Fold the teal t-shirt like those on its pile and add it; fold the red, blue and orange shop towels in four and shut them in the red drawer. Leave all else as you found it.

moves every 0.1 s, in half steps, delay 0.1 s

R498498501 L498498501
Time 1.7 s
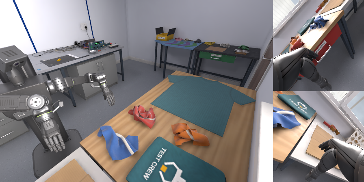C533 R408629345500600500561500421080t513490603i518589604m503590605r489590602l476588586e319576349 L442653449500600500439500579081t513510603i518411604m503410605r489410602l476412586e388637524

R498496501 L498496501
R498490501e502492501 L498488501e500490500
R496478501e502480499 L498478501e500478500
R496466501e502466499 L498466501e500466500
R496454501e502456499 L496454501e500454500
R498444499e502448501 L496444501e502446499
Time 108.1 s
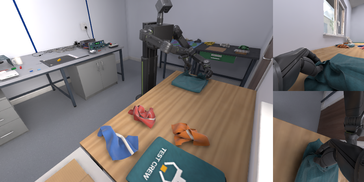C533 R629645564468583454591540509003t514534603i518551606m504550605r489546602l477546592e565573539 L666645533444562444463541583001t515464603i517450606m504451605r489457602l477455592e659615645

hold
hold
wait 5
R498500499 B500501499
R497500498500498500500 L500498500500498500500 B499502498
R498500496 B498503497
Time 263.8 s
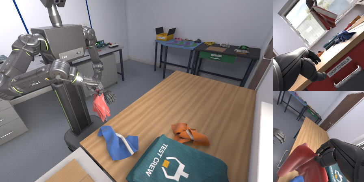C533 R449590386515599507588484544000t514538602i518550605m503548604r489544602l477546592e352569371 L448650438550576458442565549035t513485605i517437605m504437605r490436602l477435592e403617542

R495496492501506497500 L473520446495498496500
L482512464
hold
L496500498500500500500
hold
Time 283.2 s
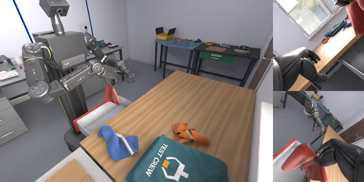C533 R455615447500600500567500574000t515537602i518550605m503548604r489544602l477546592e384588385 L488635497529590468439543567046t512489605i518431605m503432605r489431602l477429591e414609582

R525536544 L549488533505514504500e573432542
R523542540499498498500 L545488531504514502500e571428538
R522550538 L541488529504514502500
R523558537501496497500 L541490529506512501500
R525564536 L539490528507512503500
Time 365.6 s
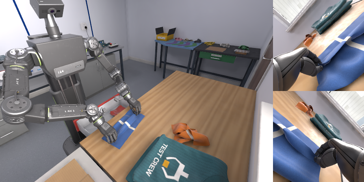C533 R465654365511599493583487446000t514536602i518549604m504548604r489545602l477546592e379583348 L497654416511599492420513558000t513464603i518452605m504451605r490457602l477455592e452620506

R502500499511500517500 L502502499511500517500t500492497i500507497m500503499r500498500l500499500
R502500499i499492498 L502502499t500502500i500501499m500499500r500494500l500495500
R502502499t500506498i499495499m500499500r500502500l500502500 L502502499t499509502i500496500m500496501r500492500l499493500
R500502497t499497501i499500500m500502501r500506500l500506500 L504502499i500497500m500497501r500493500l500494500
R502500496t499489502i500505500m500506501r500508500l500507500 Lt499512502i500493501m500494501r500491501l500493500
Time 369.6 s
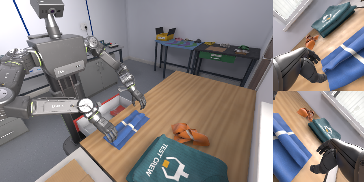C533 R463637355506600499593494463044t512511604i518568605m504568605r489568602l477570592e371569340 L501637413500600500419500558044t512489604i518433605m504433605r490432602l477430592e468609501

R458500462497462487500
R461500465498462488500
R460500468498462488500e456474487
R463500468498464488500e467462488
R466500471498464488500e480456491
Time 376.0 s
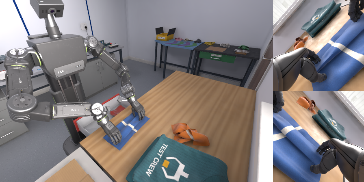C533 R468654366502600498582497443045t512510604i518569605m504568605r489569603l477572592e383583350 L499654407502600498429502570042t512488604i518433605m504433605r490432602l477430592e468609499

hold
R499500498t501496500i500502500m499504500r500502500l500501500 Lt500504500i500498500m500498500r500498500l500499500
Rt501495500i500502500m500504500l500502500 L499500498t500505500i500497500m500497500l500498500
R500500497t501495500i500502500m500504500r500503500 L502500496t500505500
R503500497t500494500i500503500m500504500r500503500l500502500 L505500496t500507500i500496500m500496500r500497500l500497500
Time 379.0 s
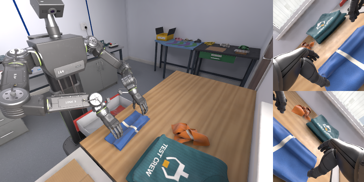C533 R470637364502600498582497443069t513498604i518580605m503581605r489581603l477581589e383573347 L502637405502600498429502570072t513503605i518418605m503418606r490418603l477421590e473604496

hold
hold
R479494484499500498500t500501500i500499500m500499500r500499499 L492498496500514500500t500498500i500502500r500501500l499498499e507490502
R460488468498500494500t500502500i500498500m500498500l500499501 L487500490500526500500t500493501i500505501m500501500r500502500e511486504
R446484454496498493500t500506501m500499500r500498500 L484500487500536500500t500499500i500501500m500499499
R443482451496498493500t500502500m500498500r500498500 L483502486500540500500t500495500i500503500m500502499r500502500l500499500
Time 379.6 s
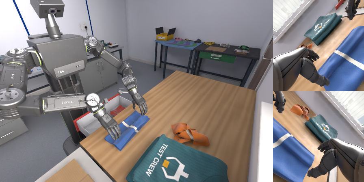C533 R467636361504600497582495443066t513500604i517579605m503579605r489580602l477580590e380573345 L501637403501600498435502576066t513499605i518421606m503419606r490419602l477422590e474603497

R442482449496498493500t500504500i500499500m500499500l500499501 L483502486500540500500t500501500i500500499
R443482451495498494500t500508500i500496500m500498500r500498500l500498501 L483502486500540500500t500499500i500501500m500501500r500502500
R443482451494498492500t500501500i500499500m500499500 L483502486500540500500t500493500i500505500m500503500
R443482451494498492500t500506500i500496500m500497500r500498500l500498501 L483502486500540500500t500502499i500502500m500501500r500502500l500501501
R443482451496498493500t500497500i500499500e428484485 L483502486500540500500t500497500i500504500m500503500
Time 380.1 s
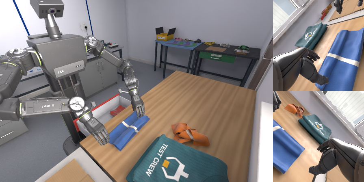C533 R455632350510599494583488445058t513506605i517576605m503578605r489577602l477578591e365571339 L498638400501600499461502592059t513495605i518425605m503421605r490422602l477421590e476600496

R443482451496498493500t500498500i500499500r500498500e430480488 L483502486500540500500t500502499i500499500m500503500
R443482451496496493500m500498500l500499500e430480491 L483502486500540500500t500497500i500502500m500501500r500502500l499500500
R442482452494496492500t500500499i500499500m500498500r500498500l500498501e431482495 L483500486500540500500t500500499i500499500m500503500l499501500
R442484452494498492500t500503500i500498500m500499500 L481502487500540500500t499500500i500500501r500502500
R443484454496498493500t500501500m500498500r500498500l500498500 L483502486500540500500t500499500i500501500m500503500r500502500
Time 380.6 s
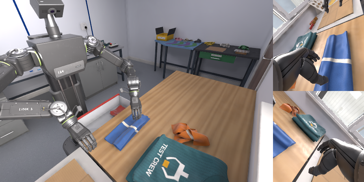C533 R444629339516598490583482448056t513506604i517574605m503574606r489574602l477576591e349567336 L494639397501600499490501599057t513495604i518426605m503425605r490424602l477426592e478598494

R443484451496498493500t500504500 L483502486500540500500t500499500r500502500
R443482451496498493500t500509500i500496500m500497500r500498500l500499500 L483502486500540500500t500498500i500500499m500502500r500502500l500499499
R443482451495498494500t500501500i500499500m500499500 L483502486500540500500t500497500i500501500r500502500
R445482452494498492500t500506500i500496500m500497500r500497500l500498500 L483504486501540502500t500491500i500504500m500503500r500502500l499499499
R445482452494498492500t500497500i500499500m500498500r500498500 L483502486501540502500t500497500i500502500m500501500r500502500l499499499
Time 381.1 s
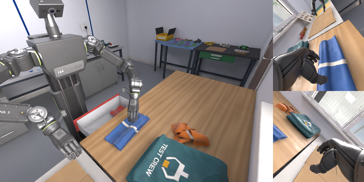C533 R431625327522597487583475450046t513512605i517570605m503571606r489572602l477573592e330563338 L490640393500600499522501597050t513491604i518428605m504428605r490427602l478429593e479596487

R445482452495498491500t500498500i500498500m500498500r500498500l500498500 L483502486500540500500t500492500i500505500m500503500r500502500l499499499
R443482451496498493500 L483502486500540500500t500502500i500501500m500501500l499498499
R443482451496498493500t500499500i501500500r500498500l500498500 L483502486500538500500t500502500i500501500m500502500r500502500l499497499
R443482451495498494500t500506500i500498500m500498500l500499500 L481502487500538500500l499500499
R447484455495498494500t500501500i500499500 L483502488502538499500l499499499
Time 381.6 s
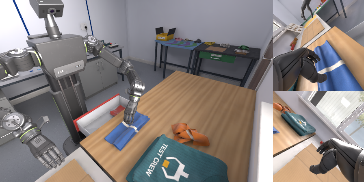C533 R420622317527595485582469452046t513510605i518569606m503569606r489569602l477570592e320561341 L487641390500600500547501588046t513489604i518431605m504431605r490430602l478431593e479595481

R462488469496498495500t500506499i500496499m500498499 L488500492500528500500l499498499
Rt500498500i500500499 Ll499497498
R493496498499500498500i500501500 L498498501500504500500l499497498
Rm500501500 Ll499497498
Ll499497498
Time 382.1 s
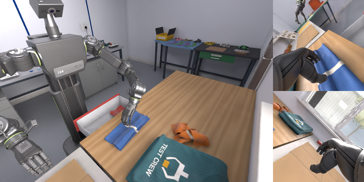C533 R414620312530594483582466453043t513512605i518567605m503567605r489568602l477570592e314559344 L485641388500600500560500580046t513490604i518431605m504431605r490430602l478432594e478594475

Ll499497498
Ll499497498
Ll499497498
L501500504l499497498
Ll499497498
Ll499497498
L500498503l499497498
Ll499497498
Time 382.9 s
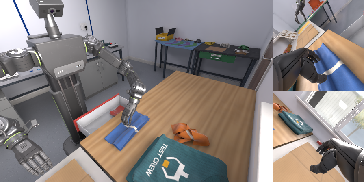C533 R414620312530594483582466453044t513511605i518568605m503568605r489568602l477570592e314559344 L485641388500600500560500580046t513490604i518431605m504431605r490430602l478432594e478594476

Ll499497498
Ll499497498
L500506503l499497498
L498522501l499497498
L497534500l499497498
L497540500l499497498
L497538500l499497498
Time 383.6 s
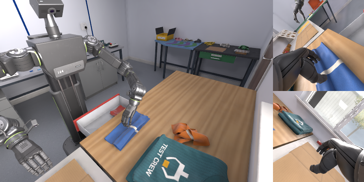C533 R414620312530594483582466453044t513511605i518568605m503568605r489568602l477570592e314559344 L485645388500600500560500580046t513490604i518431605m504431605r490430602l478432594e477595475

L498536501l499497498
L498532501l499497498
L500530503l499497498
L498526501l499497498
L500522503l499497498
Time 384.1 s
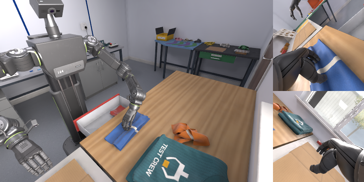C533 R414620312530594483582466453044t513511605i518568605m503568605r489568602l477570592e314559344 L485652388500600500560500580046t513490604i518431605m504431605r490430602l478432594e475598473

L500514503l499497498
L500508503l499497498
Ll499497498
Lt500498500i500502500m500502500r500503500l499495498
Lt501492500i500504500r500506500l499500498
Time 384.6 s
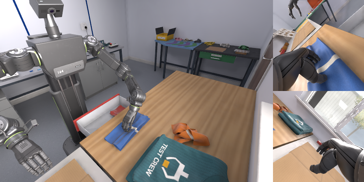C533 R414620312530594483582466453044t513511605i518568605m503568605r489568602l477570592e314559344 L485655388500600500560500580046t512490604i518432605m504431605r490431602l478432594e474599472

Lt501484498i500508500m500504500l499503498
Lt502477496i500511499m500506500r500504500l500505498
Lt501480495i500512498m500507499r500504500l500504499
Lt500491498m500506499r500506500l500506500
Lt500499501i500504500m500504500r500506500l500506500
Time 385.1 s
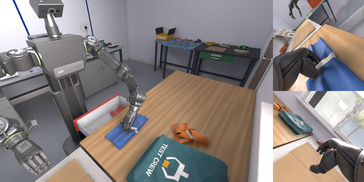C533 R414620312530594483582466453044t513511605i518568605m503568605r489568602l477570592e314559344 L485655388500600500560500580014t514468601i518443604m504439604r490438602l477437591e474599472

Lt500505502i500500501m500501501r500503500l500503500
Lt499511503i500495501m500498501r500498500l500497500
Lt499515503i500493501m500497501r500495500l500494500
Lt499512502i500493501m500497501
Lt500510501i500494501m500497501
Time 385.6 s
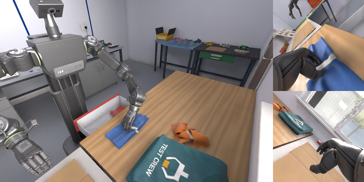C533 R414620312530594483582466453044t513511605i518568605m503568605r489568602l477570592e314559344 L485655388500600500560500580025t513478604i518441605m504439605r490439603l477437592e474599472

Lt500508501i500495501
Lt500507501m500498501
Lt500501500i500498500m500499500r500502500l500503500
Lt500490498i500504499m500502499r500506500l500506500
Lt501482496i500509498m500504499
Lt502477494i500511498m500506499
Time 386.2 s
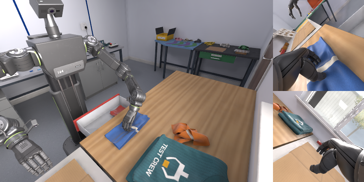C533 R414620312530594483582466453044t513511605i518568605m503568605r489568602l477570592e314559344 L485655388500600500560500580032t513483604i518438605m504438605r490440603l477438592e474599472

Li500509498m500505499l500502500
Li500506499m500505499r500503500l500503500
Li500505499m500504500r500504500l500504500
Lt500495499i500506499l500504500
Li499506499m500503500r500503500
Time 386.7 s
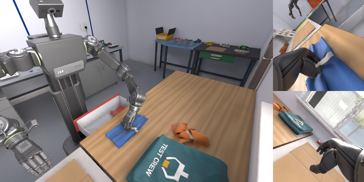C533 R414620312530594483582466453044t513511605i518568605m503568605r489568602l477570592e314559344 L485655388500600500560500580004t514463600i518447604m504446603r490446603l477444592e474599472

Lt501493498i499507499m500503500r500503500l500503500
Li500508498m500503499
Lt501492497i500508498m500504499r500503499l500503500
Lt501491496i500509497
Lr500502500
Lm500503499r500502500l500501500
hold
Lt501490496
Lm500503499l499501500
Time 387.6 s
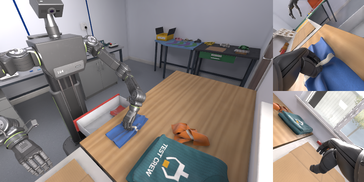C533 R414620312530594483582466453044t513511605i518568605m503568605r489568602l477570592e314559344 L485655388500600500560500580001t514463601i518449604m503449604r490451602l477450592e474599472

Li499509497m500504499
hold
Lr500502500l500501500
Li500510497
Lt501489496
hold
Lm500504499l500501500
Lm500505499
Lt501488495i499510497r500502500
hold
Li499511496m501505498l500501500
L500496503r500502499
L500482503i500511496
L500466503m500505498
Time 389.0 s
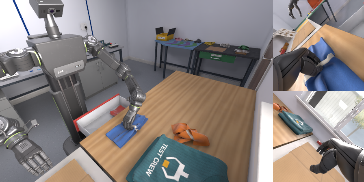C533 R414620312530594483582466453044t513511605i518568605m503568605r489568602l477570592e314559344 L485654388500600500560500580000t513463602i517450605m504450605r489455602l477453592e474598473

L500456503t502487494
L498452504
L498452504
L500454503e517480504
L500454503m500505498
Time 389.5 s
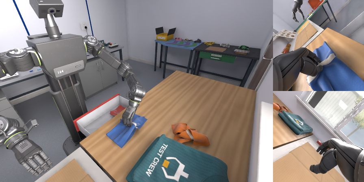C533 R414620312530594483582466453044t513511605i518568605m503568605r489568602l477570592e314559344 L485644388500600500560500580000t514463602i518450605m503450605r489455602l477453592e477596475

L498454501
L497454503i499511496l500501500
L495454504
L494456505e517474504
L491454505r500501500e519470505
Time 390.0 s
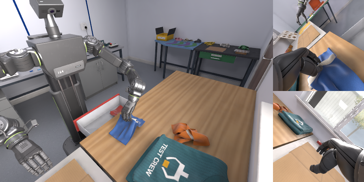C533 R414620312530594483582466453044t513511605i518568605m503568605r489568602l477570592e314559344 L484635388500600500560500580000t513463602i517450605m503451605r489455602l477454592e480592476

L488456505e518472506
L485454504e515476506
L484456506e515472506
L481454505e516470507
L475456508497502503500e513476510
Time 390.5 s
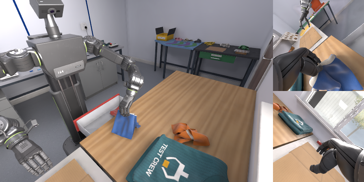C533 R414620312530594483582466453044t513511605i518568605m503568605r489568602l477570592e314559344 L481626388500600500559500580000t513463602i517450605m503451605r489456602l477454591e484586478

L471456509495504504500
L464456509494504505500
L456454510494506505500
L448454512494504505500
L443454513494504505500
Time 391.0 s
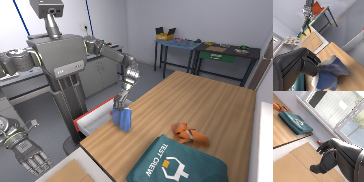C533 R414620312530594483582466453044t513511605i518568605m503568605r489568602l477570592e314559344 L473616390498600496562505579000t513463602i517450605m503451605r489456602l477454591e485583481

L439456514495504507500
L448464512495504507500
L466478510
L484490506498502501500
hold
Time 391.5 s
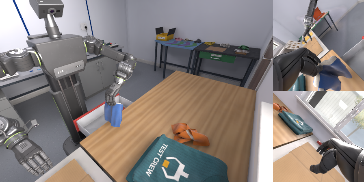C533 R414620312530594483582466453044t513511605i518568605m503568605r489568602l477570592e314559344 L464610391494600493563509577000t513463602i517450605m503451605r489456602l477454591e486583483

hold
hold
hold
hold
hold
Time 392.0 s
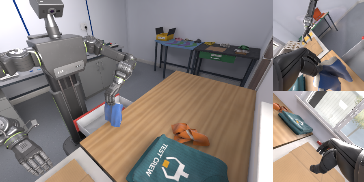C533 R414620312530594483582466453044t513511605i518568605m503568605r489568602l477570592e314559344 L464610391495600493563509577000t513463602i517450605m503451605r489456602l477454591e486583483

hold
hold
hold
hold
hold
